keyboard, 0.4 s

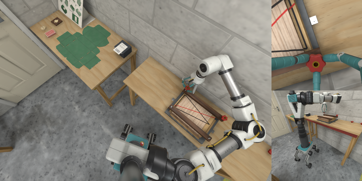R 369 845 350, 0 100 0, 4 0 100, 29, tips 0 -22 198, 17 11 198, -18 10 198. Base. Head 20 69. Camera 1787, -1 93 36, 100 1 0

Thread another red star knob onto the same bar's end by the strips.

> f10 z21
